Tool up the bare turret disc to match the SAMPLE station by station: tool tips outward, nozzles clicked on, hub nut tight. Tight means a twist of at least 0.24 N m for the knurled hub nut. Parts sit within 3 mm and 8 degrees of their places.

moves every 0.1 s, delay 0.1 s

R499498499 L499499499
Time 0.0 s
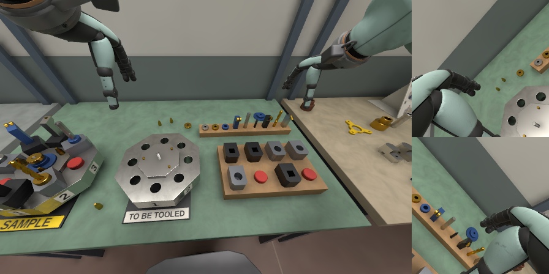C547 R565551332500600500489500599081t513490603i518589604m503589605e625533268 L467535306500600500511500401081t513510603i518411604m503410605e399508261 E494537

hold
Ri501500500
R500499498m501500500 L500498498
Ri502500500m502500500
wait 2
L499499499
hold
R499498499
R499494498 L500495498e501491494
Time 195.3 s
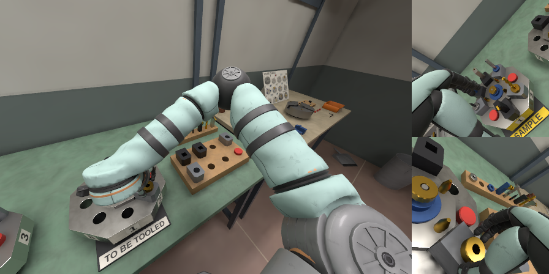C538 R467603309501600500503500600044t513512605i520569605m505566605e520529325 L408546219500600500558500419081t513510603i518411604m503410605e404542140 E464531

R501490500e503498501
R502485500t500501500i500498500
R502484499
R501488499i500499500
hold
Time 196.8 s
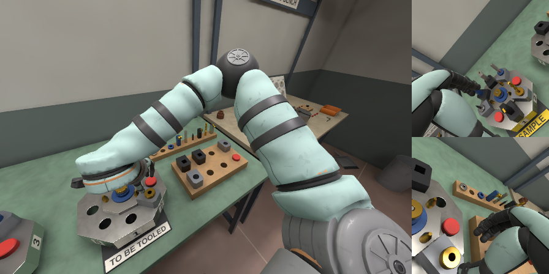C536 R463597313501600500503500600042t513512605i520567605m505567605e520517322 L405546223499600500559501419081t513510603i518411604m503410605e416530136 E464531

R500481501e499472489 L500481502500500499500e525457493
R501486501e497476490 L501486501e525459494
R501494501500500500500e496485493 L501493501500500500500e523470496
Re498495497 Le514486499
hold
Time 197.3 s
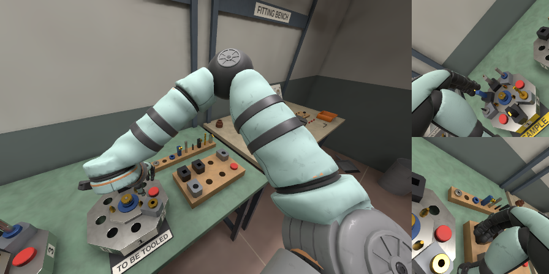C535 R460601318501600500503500600042t513512605i520567605m505567605e516518321 L401550227500600499558500419081t513510603i518411604m503410605e424522137 E464531

hold
hold
R502498499500500500500 L502498499 E502502
E516513
E540531
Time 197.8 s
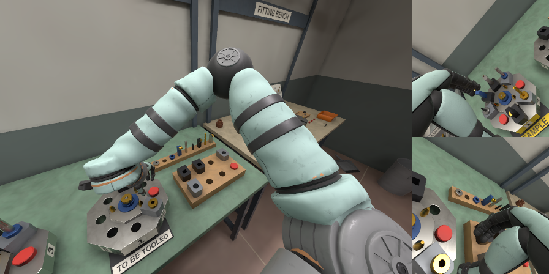C535 R461601318501600499503500600042t513512605i520567605m505567605e517517321 L402549228500600500558500419081t513510603i518411604m503410605e425522137 E465531

E561546
E563548
E544534
hold
hold
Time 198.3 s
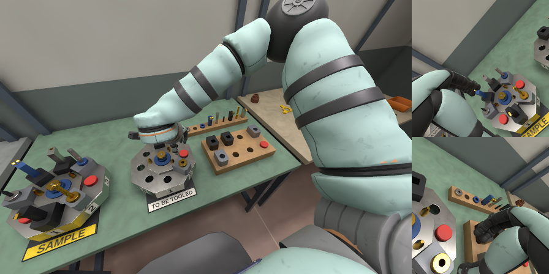C547 R486596327501600499530500595042t513512605i520567605m505567605e541512315 L406544256500600500534500406081t513510603i518411604m503410605e404517162 E480543

hold
hold
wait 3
R501499498499500500500
R501501495496502501500
R500505490493504503500
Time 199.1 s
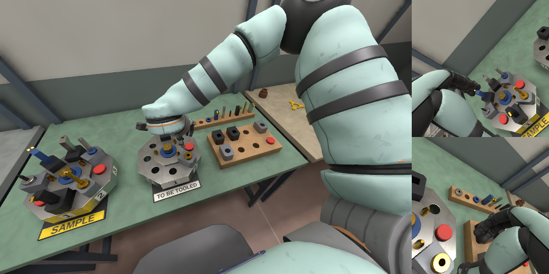C548 R488595327501600498532502595042t513512605i520567605m505567605e543512315 L406544257500600500533500406081t513510603i518411604m503410605e403516164 E481544

R499508486490505505500e504507505
R498510482486508506500e505509506
R497511477482510508500e507513508
R495511472479512509500e509517510
R492508468475515510500e511520511
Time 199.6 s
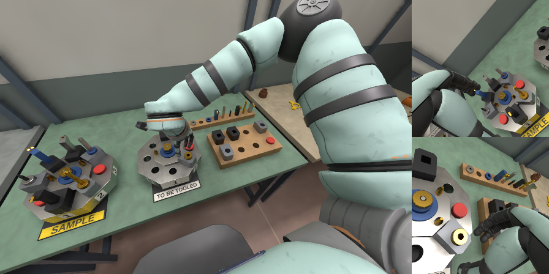C548 R485601316487595473543530585042t513512605i520567605m505567605e546519319 L406544257500600500533500406081t513510603i518411604m503410605e403516164 E481544

R489504465472518511500e513522511
R486499463469521512500e514525511
R483492464465524512500e517528511
R480483468462527512500e521532511
R477474474460530511500e523536510
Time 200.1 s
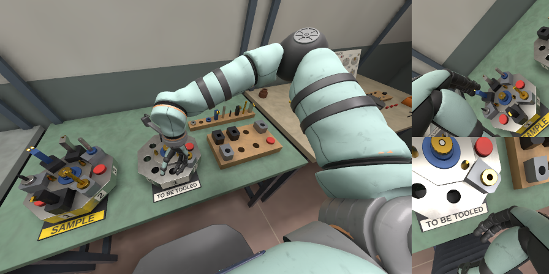C548 R476600295452562438556576532042t513512605i520567605m505567605e554532325 L406544257500600500533500406081t513510603i518411604m503410605e403516164 E481544

R476465483457533510500e523535507
R476459496453535509500e527537505
R479454512450537508500e528538502
R484452529448538506500e531539499
R491454547445538505500e532539496
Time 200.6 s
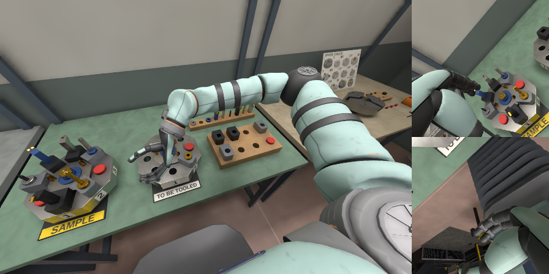C548 R461577294408502461531566431042t513512605i520567605m505567605e568551327 L406544257500600500533500406081t513510603i518411604m503410605e403517164 E481544

R501460563443537504500e534541492
R512470576441536503500e533538489
R524482584438535502500
R537496588436533503500
R550510587436530504500e535533478
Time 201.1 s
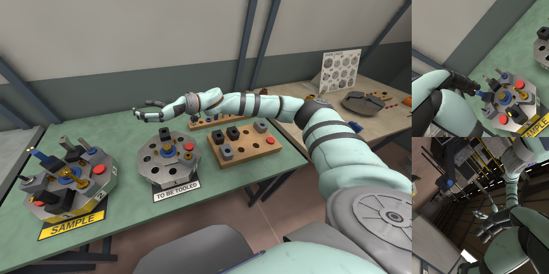C548 R466561336407499536467463413042t513512605i520567605m505567605e586569320 L406544257500600500533500406081t513510603i518411604m503410605e403517164 E481544

R560524581436527506500e534527476
R567534571437525508500e533525474
R572541557438523510500e531523472
R574544544440521511500
R575545531445519511500
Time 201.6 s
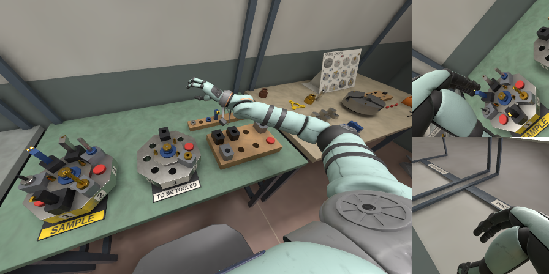C548 R501580375425547547458412522042t513512605i520567605m505567605e604579306 L406544257500600500533500406081t513510603i518411604m503410605e402517164 E481544

R574544520451517509500e527509471
R574542512457514503500e525499474
R573537503466508493500e523493477
R568529494478499482500
R561518488489491475500
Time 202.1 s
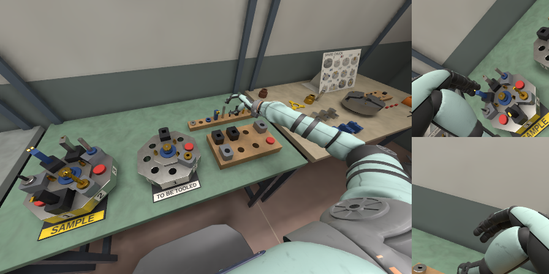C548 R541604381434573515473458587042t513512605i520567605m505567605e617578293 L406544257500600500533500406081t513510603i518411604m503410605e402517164 E481544

R554508484496484473500
R548501482500480474500
R544495483502477476500e507477496
R540492483503476479500e505478498
R536490484504477483500e504482498
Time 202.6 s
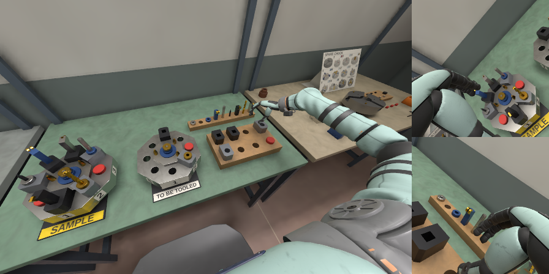C548 R570607373472596498432482571042t513512605i520567605m505567605e622566289 L406544257500600500533500406081t513510603i518411604m503410605e402516164 E481544

R532488485504479485500
R528487486503481488500
R523488488502483490500
R518489490502485492500
R514490492502488495500
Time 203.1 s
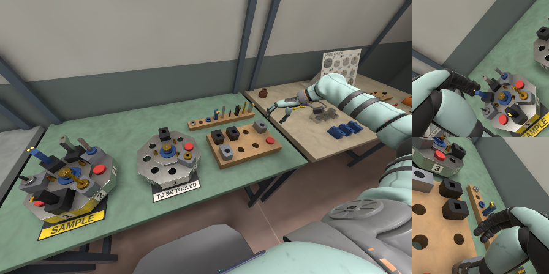C548 R586602366495600499409496541042t513512605i520567605m505567605e624560288 L406544257500600500533500406081t513510603i518411604m503410605e402517164 E481544

R510493494501492496500
R506496496500496497500
R502497498500498499500
hold
hold
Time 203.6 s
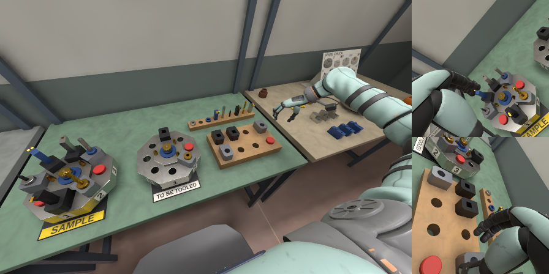C548 R590600364500600500405500531042t513512605i520567605m505567605e624559288 L406544257500600500533500406081t513510603i518411604m503410605e402517164 E481544

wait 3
R499497499
hold
R499498498
hold
hold
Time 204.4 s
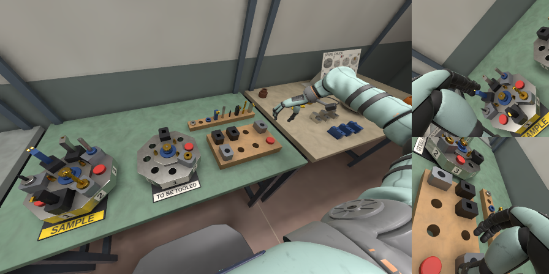C548 R590600364500600500405500531042t513512605i520567605m505567605e624558288 L406544257500600500533500406081t513510603i518411604m503410605e402517164 E481544

R500505499t500495500i500504500m500504500
R500514499
R500528499i500504500
R500539500m500502500
R500544500
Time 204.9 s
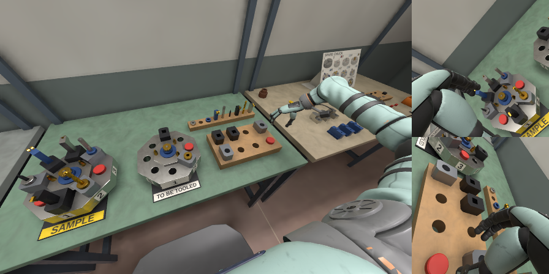C548 R590612364500600500405500531050t513508605i520571605m505571605e623566288 L406544258500600500533500406081t513510603i518411604m503410605e402517164 E481544

R499542499
R499531499
R500518499
R500507498
hold
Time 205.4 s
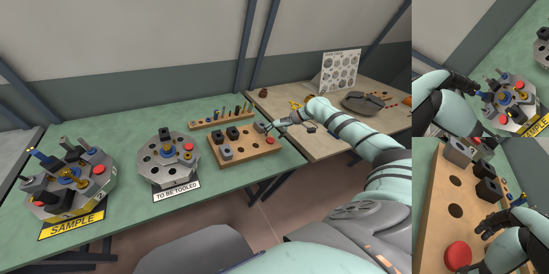C548 R590628364500600500405500531051t513508605i520571605m505571605e621575288 L406544257500600500533500406081t513510603i518411604m503410605e402517164 E481544

R499498499
hold
hold
R499502499
R499506499
R500511499
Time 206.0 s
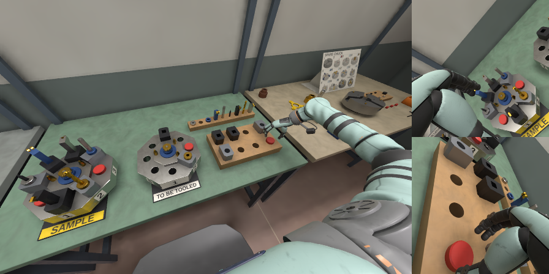C548 R590629364500600500405500531051t513508605i520571605m505571605e621576288 L406544257500600500533500406081t513510603i518411604m503410605e402517164 E481544

R500515500
R500512500
R499507499
hold
hold
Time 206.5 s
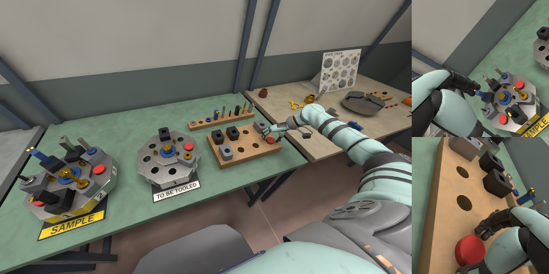C548 R589636364500600500405500531051t513508605i520571605m505571605e620579288 L406544257500600500533500406081t513510603i518411604m503410605e402517164 E481544

R500498499t500501500i500497500m500497500
Rt500507500i500492500m500492500
Rt500510500i500488500m500488500
Rt500510500i500495500m500495500
Rt500499500i500497500m500495500
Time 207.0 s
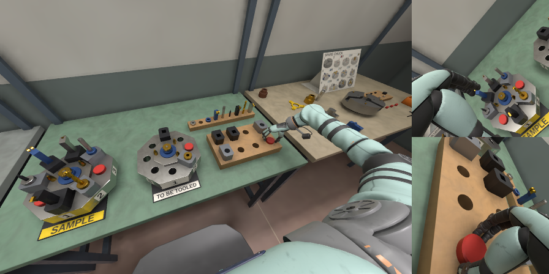C548 R590636364500600500405500531037t513513605i520563606m505563606e620579289 L406544257500600500533500406081t513510603i518411604m503410605e402517164 E481544

Rt500506499i499496499m500497499
Rt501514497i499492498m500493498
Rt502523495i499490498m500492497
Rt501521495m500492497
Rt501522495i499488498m500490497
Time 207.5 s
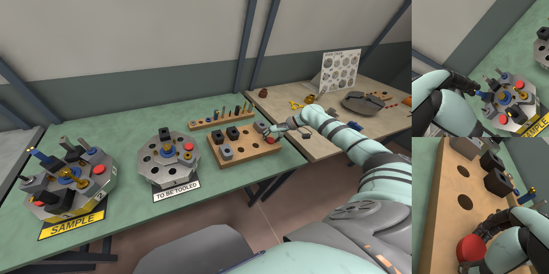C548 R590636364500600500405500531035t513515605i520562605m505562605e620579288 L406544257500600500533500406081t513510603i518411604m503410605e402517164 E481544

Rm500489497
hold
hold
R500491499e503492500
R499483499
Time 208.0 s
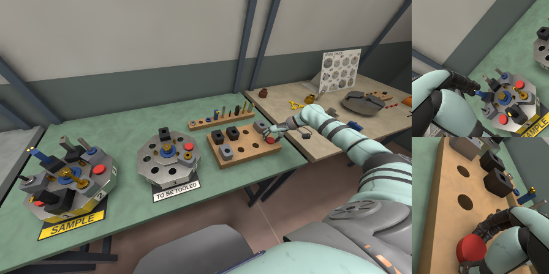C548 R590634364500600500405500531035t513515605i521562606m505562605e620578288 L406544257500600500533500406081t513510603i518411604m503410605e402516164 E481544

R499476499
R496470498
R484470493
R472472489
R460475485
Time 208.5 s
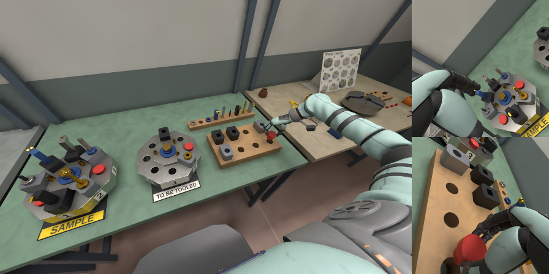C548 R583620361500600500405500531035t513515605i521562606m505562605e623569287 L406544257500600500533500406081t513510603i518411604m503410605e402516164 E481544

R451478483
R447480481
R446483480
R446485481
R445486481
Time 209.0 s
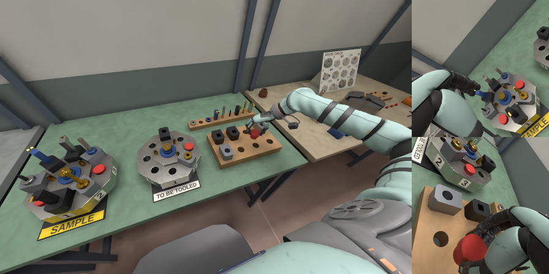C548 R555611352501600500405501531035t513515605i521562606m505562605e622564290 L406544257500600500533500406081t513510603i518411604m503410605e402516164 E481544

R444487480
R444488480t503521495i498488497
R444490480
R444491480
R444492480
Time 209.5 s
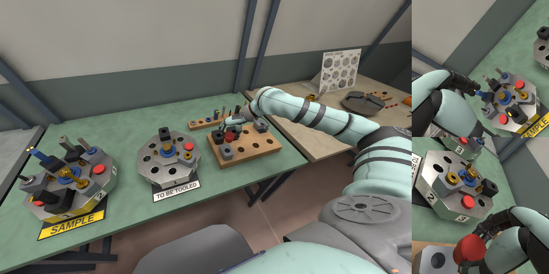C548 R524606341501600500405501531035t514514605i521561605m505561605e611568303 L406544257500600500533500406081t513510603i518411604m503410605e402516164 E481544

R444493480
R444494480
R444496480
R444498480e450513522
R445500480e447513518
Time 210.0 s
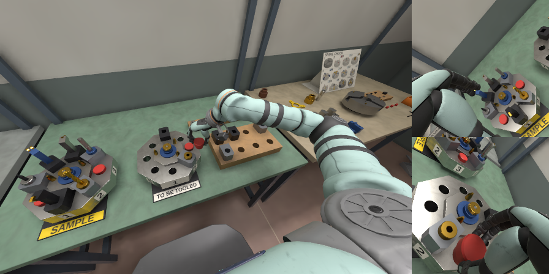C548 R493605330501600500405501531035t514514605i521561605m505561605e587575318 L406544257500600500533500406081t513510603i518411604m503410605e402516164 E481544

R445503480e446511514
R445506480e445511509
R447511480
R450518481t500522495
R459525485
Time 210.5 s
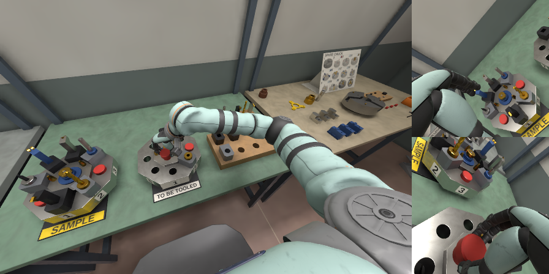C548 R463611320501600499405501531035t514514605i521561605m505561605e557581322 L406544257500600500533500406081t513510603i518411604m503410605e403517164 E481544

R470529489
R484525493
R495517497
R500508499
hold
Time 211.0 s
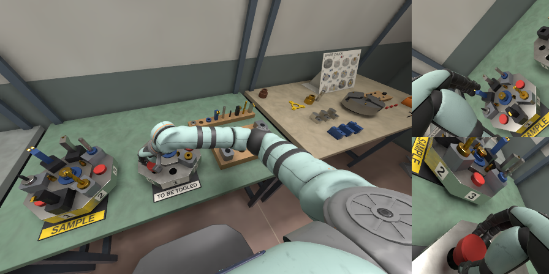C548 R454622317500600500405500531035t513514605i521561605m505561605e549588319 L406544257500600500533500406081t513510603i518411604m503410605e403517164 E481544

hold
hold
hold
R502499500
R503499500
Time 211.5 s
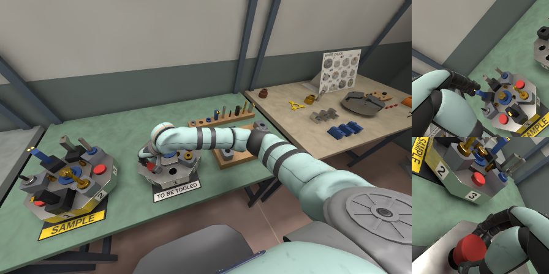C548 R454623317500600500405500531035t513514605i521561605m505561605e549588319 L406544257500600500533500406081t513510603i518411604m503410605e403517164 E481544

R503499500
hold
hold
hold
R501499500500500501500
R501501500499500502500
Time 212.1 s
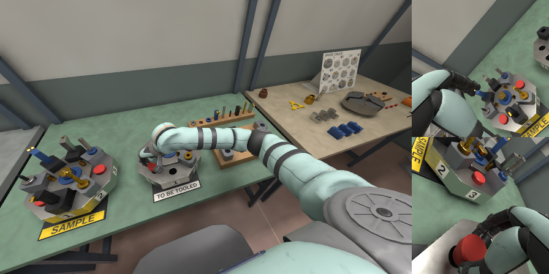C548 R454623317500600500405500531035t513514605i521561605m505561605e550588318 L406544257500600500533500406081t513510603i518411604m503410605e403517164 E481544

R501503499
R502504499
R502506499
R501508500
R501508500
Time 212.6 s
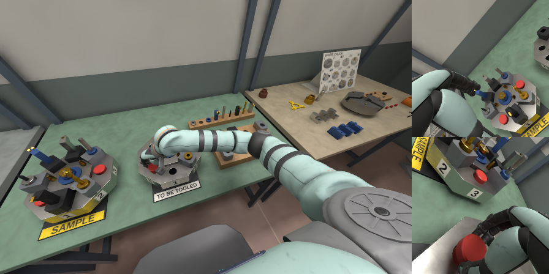C548 R454627317499600499405499531035t513514605i521561605m505561605e551591317 L406544257500600500533500406081t513510603i518411604m503410605e403517164 E481544

R501508499
R501506499
R501503499
hold
hold
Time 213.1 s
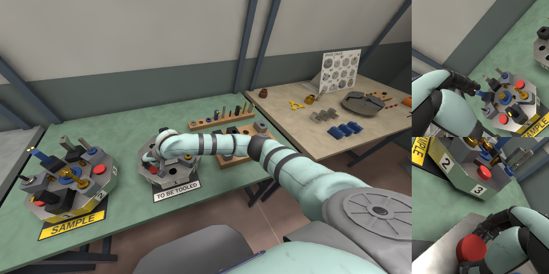C548 R454630317499600499405499531036t513513605i520562605m505562605e551592316 L406544257500600500533500406081t513510603i518411604m503410605e403517164 E481544

Rt501517497i498492499m500493498
Rt500506499i499497499m500497499
Rt500499500i500501500m500501500
Rt500499500m500501500
Rt500498500i500502500m500502500
Rt500498500i500502500m500502500
Rt500495500i500506500m500506500
Rt500494500i500507500m500507500
Rt500496500
Rt500499500
hold
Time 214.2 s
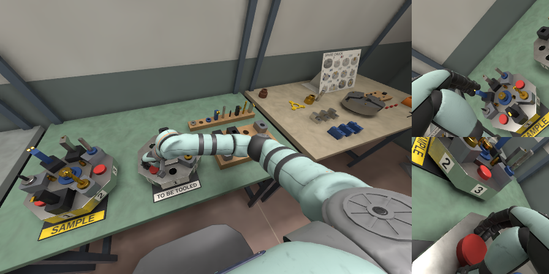C548 R454630317499600499405499531051t513507605i521570605m505570605e551593316 L406544257500600500533500406081t513510603i518411604m503410605e403517164 E481544

R502492500
R505484501t500498500i499503500m500504500
R513474503500497500500
R523466506500494500500m500503500
R536466511500491500500
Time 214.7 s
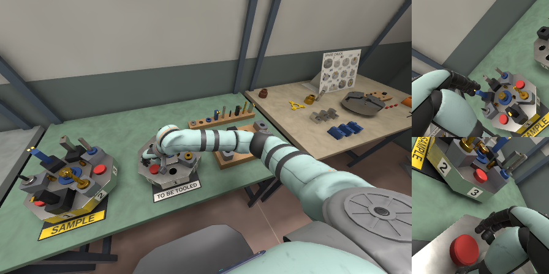C548 R458622319498600499404499528055t513505605i520573605m505574605e556586320 L406544257500600500533500406081t513510603i518411604m503410605e403517164 E481544

R547471515500489499500
R553478516500487499500e548485501
R555485517500486500500
R556491517500486499500
R557496517500486499500
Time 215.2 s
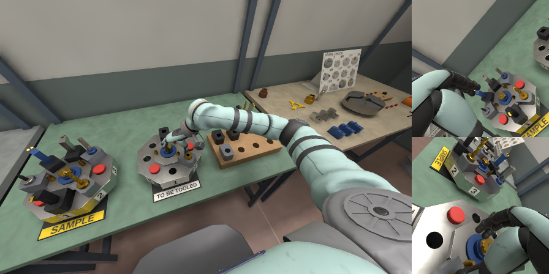C548 R484609327499600500400499506056t513505605i520573605m505574605e582578319 L406544257500600500533500406081t513510603i518411604m503410605e402517164 E481544

R557501518499486499500
R556505518499487499500
R555511517500487499500e531499481
R554516517500487499500e526503481
R547520515500488499500
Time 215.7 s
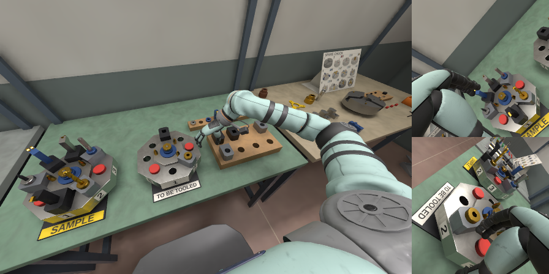C548 R515613337499600500402499480056t513505605i520573605m505574605e602576309 L406544257500600500533500406081t513510603i518411604m503410605e402517164 E481544

R538521511500490499500
R526517507500494499500
R515511504500497499500
R507506501
R502501499
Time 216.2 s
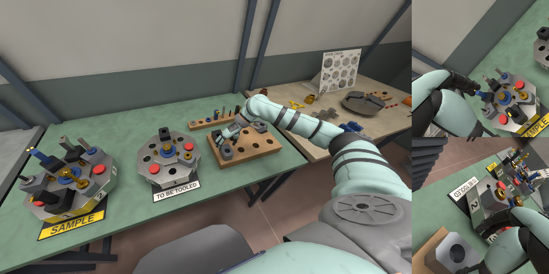C548 R530622342500600499405500467056t513505605i520573605m505574605e606578305 L406544257500600500533500406081t513510603i518411604m503410605e402517164 E481544

R500498499501500500500
hold
R500500499
R500503499
R500508499
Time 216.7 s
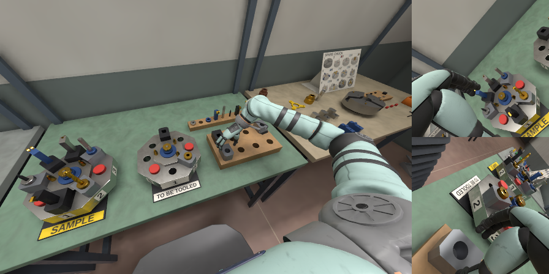C548 R530623342500600500405500467056t513505605i520573605m505574605e606579305 L406544257500600500533500406081t513510603i518411604m503410605e402517164 E481544

R500514499
R500517498
R500514498
R500508499
R500504499
